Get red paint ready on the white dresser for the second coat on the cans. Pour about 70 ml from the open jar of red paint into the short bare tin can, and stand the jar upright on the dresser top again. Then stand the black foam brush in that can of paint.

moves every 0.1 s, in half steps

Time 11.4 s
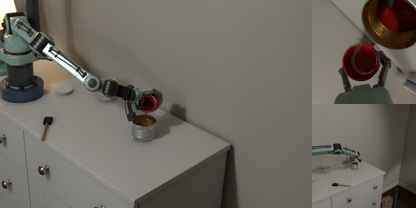C528 R501711646566552554435575507070e411659643

R500496503455500517500
R501494501455500517500e517422531
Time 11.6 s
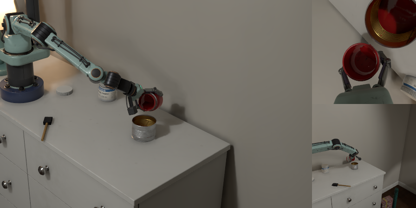C528 R501711646563562546431572497070e413651646

R501494501456500516500e518430535
R500498500456500516500
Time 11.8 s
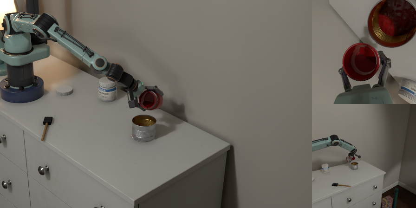C528 R501711646560571537428568488070e414645649

R499502499455500517500
R499504499455500517500
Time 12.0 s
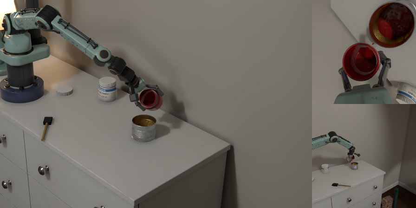C528 R501711646557578527425562479070e416640652

R499504499455500517500
R500502500456500516500
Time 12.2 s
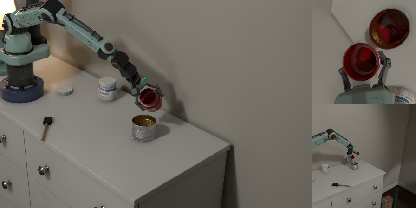C528 R501711646553583516422555471070e419635657

R500498500456500516500
R501494501456500516500
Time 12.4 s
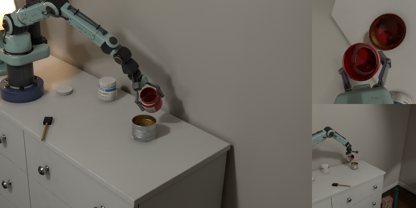C528 R501712646549587505420547464070e421632662

R501492501459500516500
R501494501465500513500
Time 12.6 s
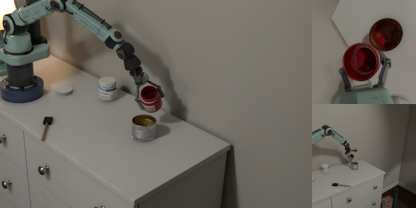C528 R501711646545589493418538458070e424629667

R500496500472500511500
R499498501482500507500
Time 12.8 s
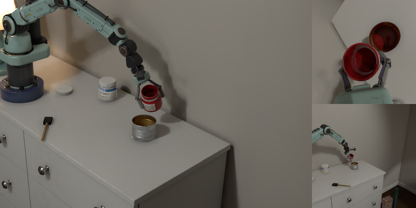C528 R501711646542590485416532455070e426628671

R500500500490500504500
hold
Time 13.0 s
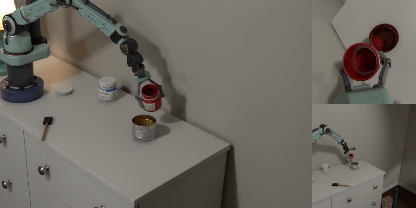C528 R501710646541589481416528454070e427628673

hold
hold
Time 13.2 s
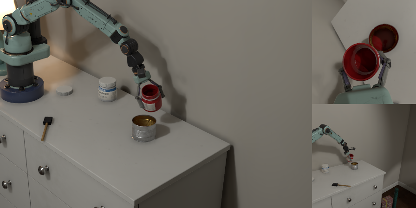C528 R501711646540589481416528454070e427628673

hold
hold
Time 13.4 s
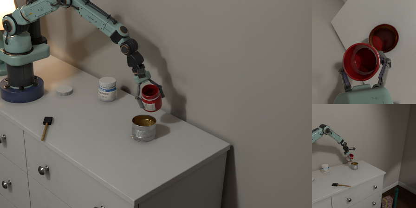C528 R501711646540589481416528454070e427628673

hold
hold
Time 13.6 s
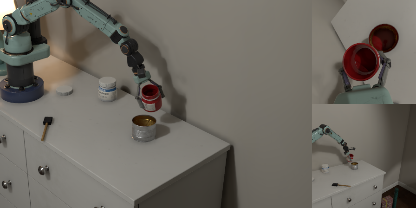C528 R501711646540590481416528454070e427628673

hold
hold
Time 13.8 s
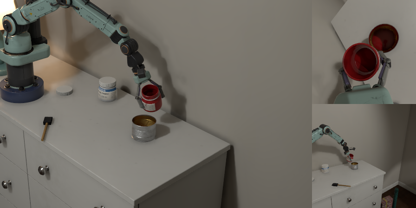C528 R501711646540590481416528454070e427628673

hold
hold
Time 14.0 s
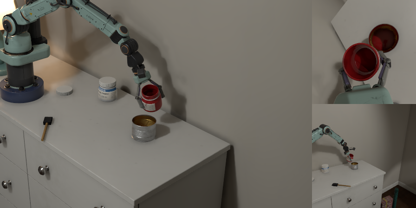C528 R501711646540590481416528454070e427628673

hold
hold
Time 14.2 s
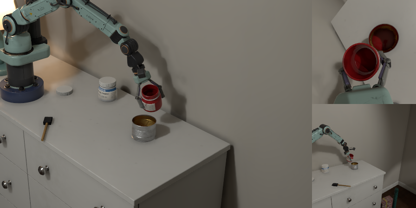C528 R501711646540590481416528454070e427628673

R490496501497502500500
R477492503496504501500
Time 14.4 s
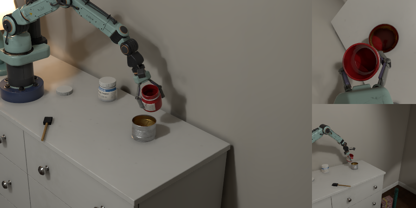C528 R501711646540589481416528454070e427628673

R453488504492508503500
R431486504490510504500
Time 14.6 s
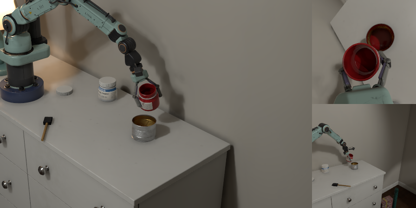C528 R498710647540589478415527455070e425625674

R405486507484516507500e458442517
R384490508483518508500e455440523
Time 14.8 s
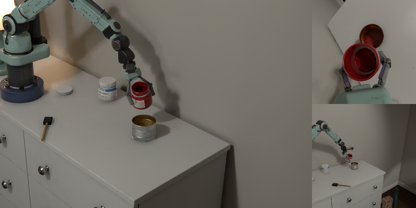C528 R490708647537589473413524457070e422620675

R373500511480520511500e458446525
R368510510480520511500
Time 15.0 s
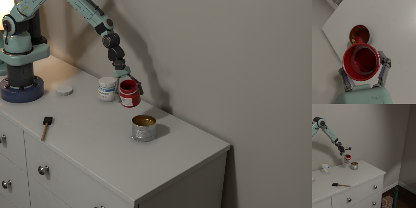C528 R479708648533588466410519461070e418615677

R368522510482522513500
R371534510482522513500
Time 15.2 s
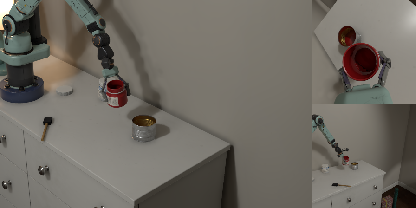C528 R468709649528587459407514466070e416612679

R380548510482522513500
R390558508482520513500
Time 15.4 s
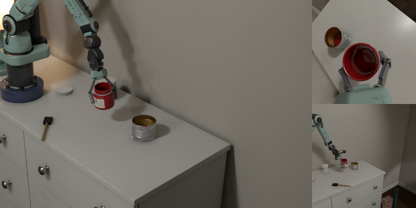C528 R457713649522585452404509472070e416612681

R408564507483516511500
R426566506487514510500
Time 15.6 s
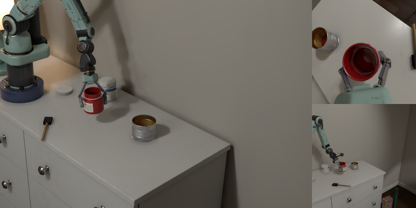C528 R448719650516583447403504477070e419614681

R448560504490510507500
R467554504496508504500
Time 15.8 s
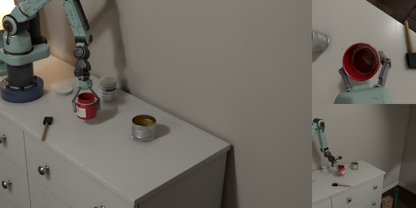C528 R443724650512582443402501480070e424619680

R482542501
R490532501
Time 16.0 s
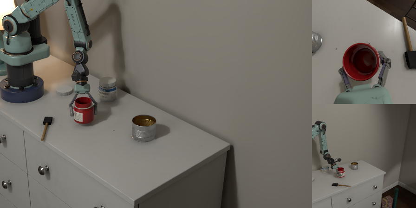C528 R441728650511581442402500482070e427623680

R496520501
R499512501
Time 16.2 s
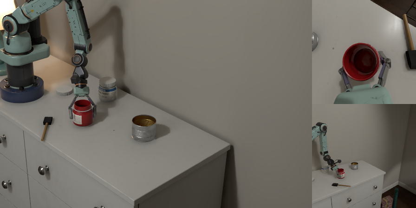C528 R440731650510581443402500482070e428625679

hold
hold
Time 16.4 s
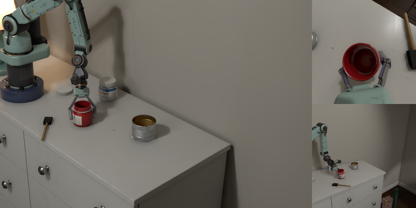C528 R440731650510581442402500482070e429625679

hold
hold
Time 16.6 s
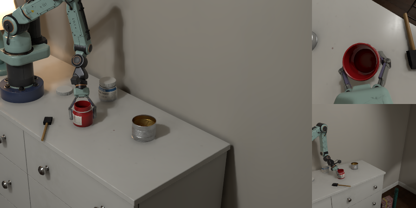C528 R440731650510581442402500482070e429626679

hold
hold
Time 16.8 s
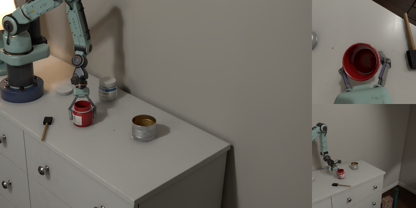C528 R440731650510581442402500482070e429626679

hold
hold
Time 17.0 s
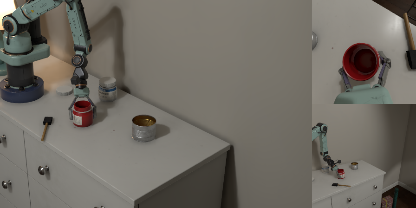C528 R440731650510581442402500482070e429625679

hold
hold
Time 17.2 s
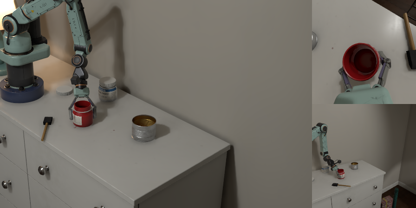C528 R440731650510581442402500482070e429625679

R500502500500500500522
hold
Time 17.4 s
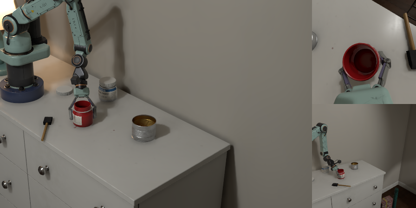C528 R440731650510581442402500482070e429626679

hold
hold
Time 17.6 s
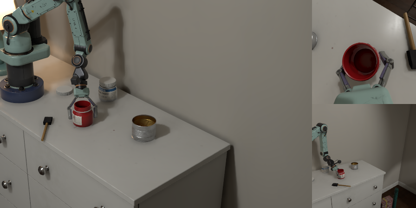C528 R440731650510581442402500482084e429626679

hold
hold
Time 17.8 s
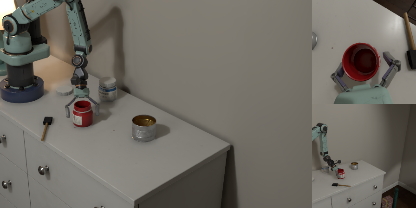C528 R440731650510581442402500482092e429626679

hold
hold
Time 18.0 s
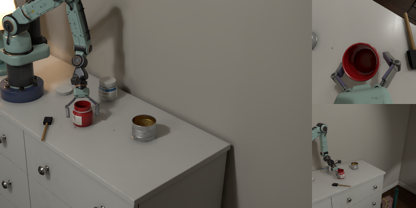C528 R440731650510581442402500482092e429626679

hold
R501488501
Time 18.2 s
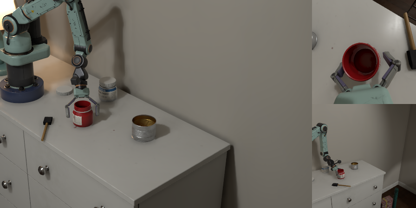C528 R440731650510581442402500482092e429626679

R500476503
R499452504
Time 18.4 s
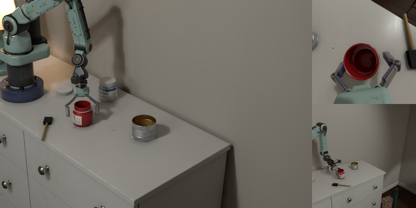C528 R440730651510581442402500482092e428624680

R496432504
R486416497500502500500
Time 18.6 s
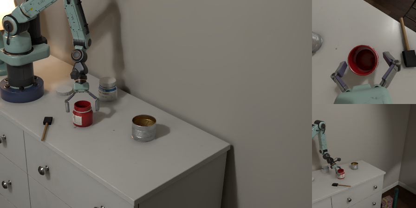C528 R440724651511581443402500482092e425619681

R473414487503504500500
R455428469506506500500
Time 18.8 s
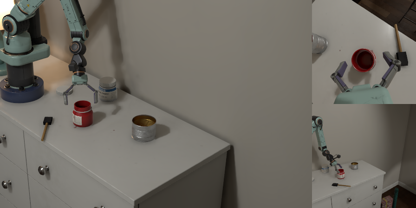C528 R439719651510581442402500482092e418612683

R438450455507508501500
R422480439508510503500
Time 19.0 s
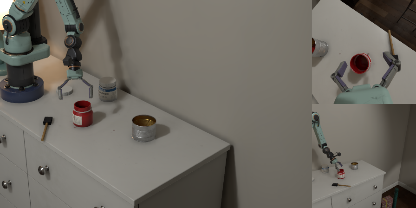C528 R434712647509583444401500485092e411607683

R417504433510510501460
R415528432510510501460
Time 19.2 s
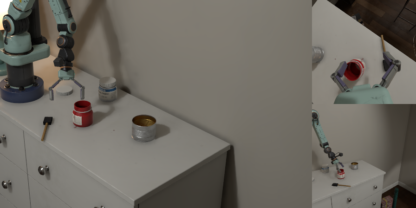C528 R427711641507584447401500488091e406606680

R419542433508510500460
R428556442508510500460
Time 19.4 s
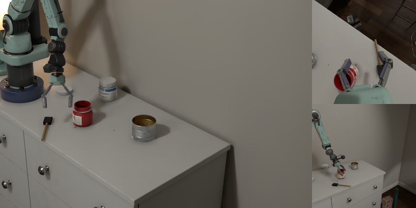C528 R419715635505586449400500491064e404607674

R439564450507510501469
R455562466507508501500e497548432
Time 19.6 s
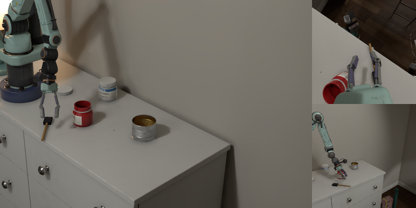C528 R414720630503587451400500494034e403611668

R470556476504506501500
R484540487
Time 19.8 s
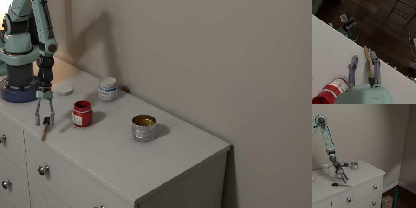C528 R411725628502588452400500496034e403615663

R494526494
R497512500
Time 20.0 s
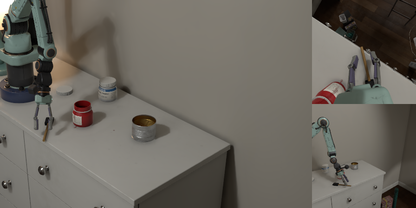C528 R410728627502588453400500496034e404617660

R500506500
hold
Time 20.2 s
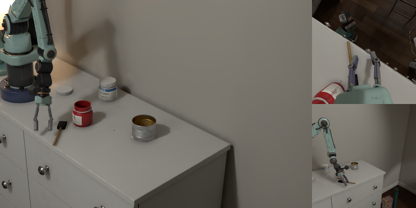C528 R410729627502588452400500496034e404618660

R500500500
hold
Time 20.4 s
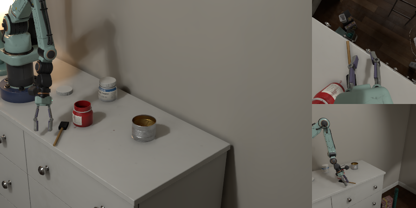C528 R410729627502588452400500496034e404618660

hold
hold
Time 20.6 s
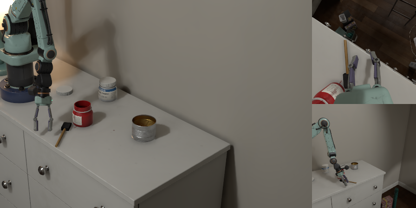C528 R410729627502588452400500496034e404618660

hold
R506494497501502499500
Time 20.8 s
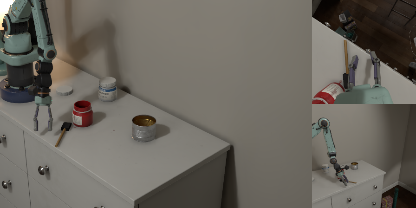C528 R410729627502588452400500496034e404618660

R513490493501506499500
R528484483501510499500
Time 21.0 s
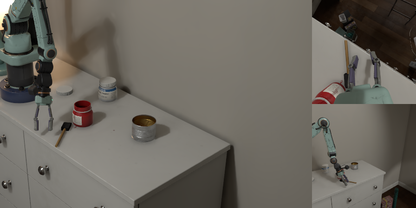C528 R410728627502588453400500497034e404617660

R540482475501512501500
R552488468501514501500
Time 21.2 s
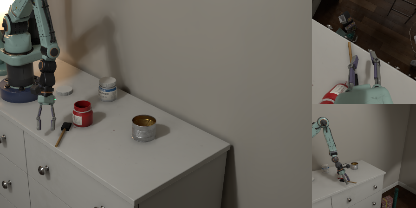C528 R414726625500588453400500501034e405617662

R555496465500516500500
R551508469500516500500
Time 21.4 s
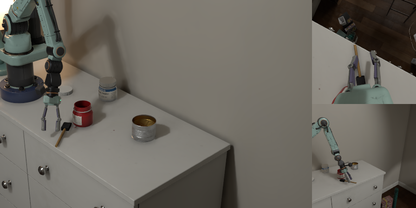C528 R418726622497588453400500506034e407618662

R540514475500512500500
R525516486
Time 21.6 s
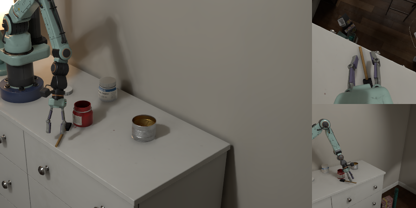C528 R422727619495589454401500510034e409620662

R514514492
R506510497
